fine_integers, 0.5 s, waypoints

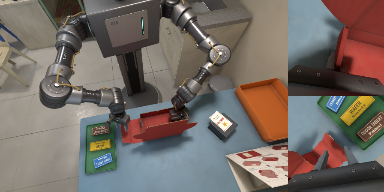R 499 -198 860, 25 -11 -96, -65 -76 -8, 50. L 565 158 778, 36 -4 -93, -12 -99 0, 9. Base. Camera 810 -105 1717, -48 10 -87, 31 95 -6
49914,-19834,86003,28965,-10925,4373,4985,56480,15780,77840,30605,-1827,5751,931,0,0,0

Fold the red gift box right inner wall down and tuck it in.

51098,-23891,83566,30137,-5402,5694,3785,56911,15833,77043,30438,-1781,6511,783,-3,0,-1
